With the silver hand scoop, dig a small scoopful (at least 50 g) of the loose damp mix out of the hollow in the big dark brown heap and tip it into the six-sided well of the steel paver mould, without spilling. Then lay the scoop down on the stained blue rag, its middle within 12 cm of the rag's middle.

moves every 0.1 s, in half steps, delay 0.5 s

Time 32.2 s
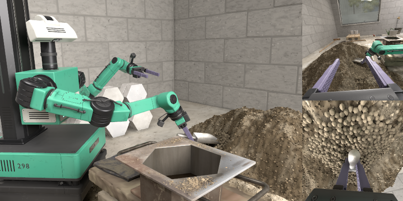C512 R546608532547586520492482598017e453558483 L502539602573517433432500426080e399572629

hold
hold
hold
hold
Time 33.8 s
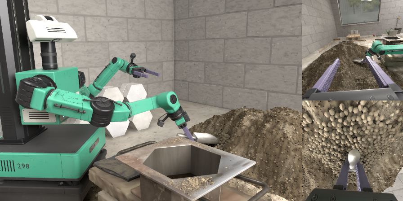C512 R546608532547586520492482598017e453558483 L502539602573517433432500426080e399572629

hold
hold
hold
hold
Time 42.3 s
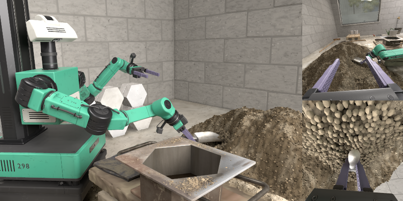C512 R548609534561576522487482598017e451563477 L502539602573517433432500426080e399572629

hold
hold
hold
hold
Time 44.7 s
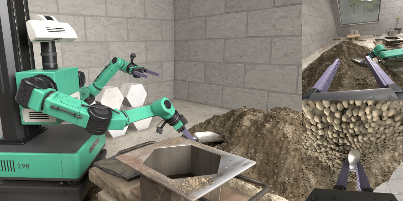C512 R548609534561576522487482598017e451563477 L502539602573517433432500426080e399572629

hold
hold
hold
hold
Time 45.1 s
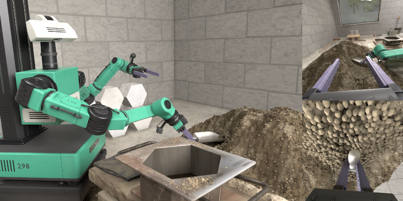C512 R548609534561576522487482598017e451563477 L502539602573517433432500426080e399572629

hold
hold
hold
hold
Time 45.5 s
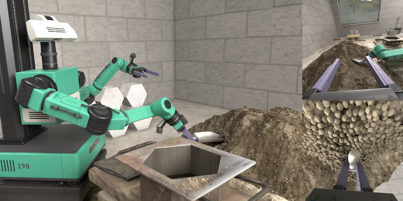C512 R548609534561576522487482598017e451563477 L502539602573517433432500426080e399572629

hold
hold
hold
hold
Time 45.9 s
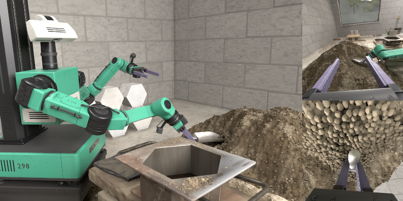C512 R548609534561576522487482598017e451563477 L502539602573517433432500426080e399572629

hold
hold
hold
hold
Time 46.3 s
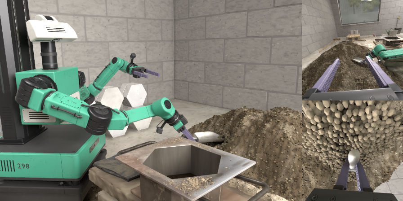C512 R548609534561576522487482598017e451563477 L502539602573517433432500426080e399572629

hold
hold
hold
hold
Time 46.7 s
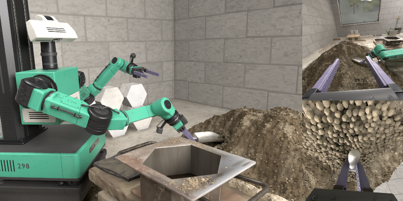C512 R548609534561576522487482598017e451563477 L502539602573517433432500426080e399572629

hold
hold
hold
hold
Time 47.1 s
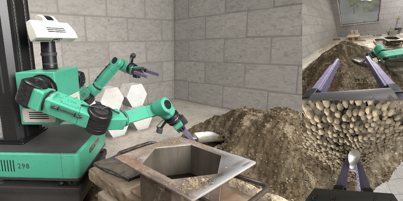C512 R548609534561576522487482598017e451563477 L502539602573517433432500426080e399572629

hold
hold
hold
hold
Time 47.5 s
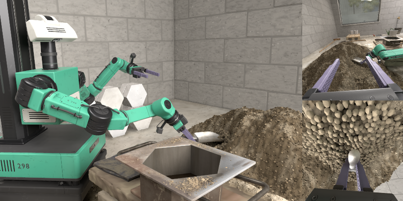C512 R548609534561576522487482598017e451563477 L502539602573517433432500426080e399572629

hold
hold
hold
hold
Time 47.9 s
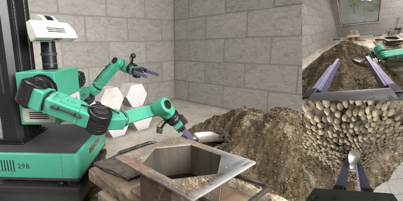C512 R548609534561576522487482598017e451563477 L502539602573517433432500426080e399572629

hold
hold
hold
hold
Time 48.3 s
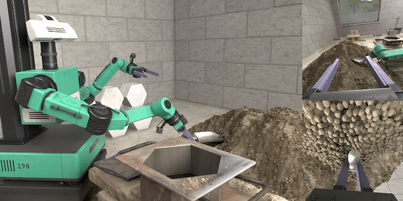C512 R548609534561576522487482598017e451563477 L502539602573517433432500426080e399572629

hold
hold
hold
R504498499501502496500
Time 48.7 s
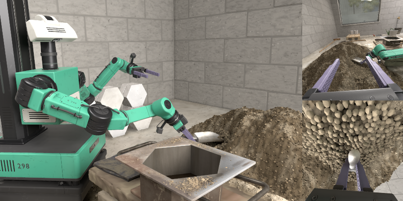C512 R548609534561576522487482598017e451563477 L502539602573517433432500426080e399572629

R506502498500502494500
R510504499501502489500
R512506499502502485500
R516508499502502479500
